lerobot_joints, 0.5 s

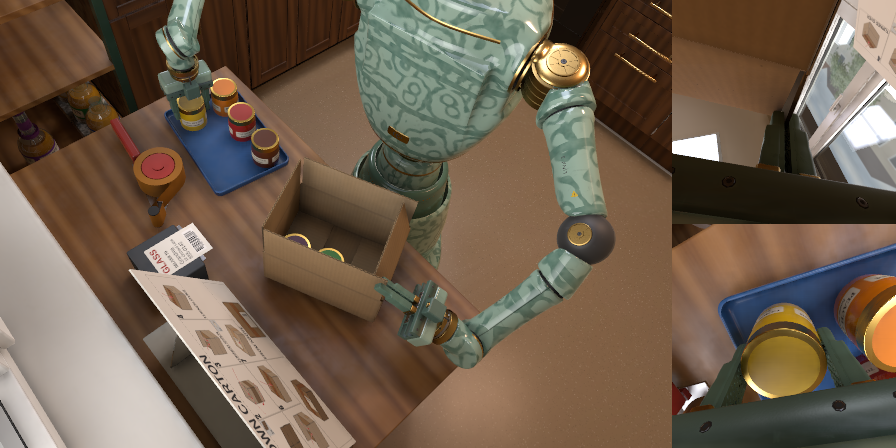R joints 81 83 -90 110 106 -88 -13, 396 -447 53, -1 -1 -100, -92 39 0, 65. L joints 84 45 -123 68 19 102 3, 551 204 183, 21 -88 43, 97 23 0, 2. Torso joints 293. Base. Camera 966 305 1054, -46 -24 -86, -59 80 9
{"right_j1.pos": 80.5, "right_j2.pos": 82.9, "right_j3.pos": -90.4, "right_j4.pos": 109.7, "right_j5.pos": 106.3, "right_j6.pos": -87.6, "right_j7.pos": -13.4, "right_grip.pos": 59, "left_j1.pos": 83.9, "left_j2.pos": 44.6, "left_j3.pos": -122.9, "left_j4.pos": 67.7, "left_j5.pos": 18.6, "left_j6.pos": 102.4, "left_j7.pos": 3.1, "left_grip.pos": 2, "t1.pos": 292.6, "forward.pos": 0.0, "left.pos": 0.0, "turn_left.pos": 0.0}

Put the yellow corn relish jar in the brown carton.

{"right_j1.pos": 84.4, "right_j2.pos": 85.0, "right_j3.pos": -87.0, "right_j4.pos": 112.5, "right_j5.pos": 112.7, "right_j6.pos": -96.0, "right_j7.pos": -10.1, "right_grip.pos": 50, "left_j1.pos": 83.8, "left_j2.pos": 44.7, "left_j3.pos": -122.8, "left_j4.pos": 67.7, "left_j5.pos": 18.3, "left_j6.pos": 102.8, "left_j7.pos": 2.9, "left_grip.pos": 0, "t1.pos": 292.7, "forward.pos": 0.0, "left.pos": -0.1, "turn_left.pos": 0.0}
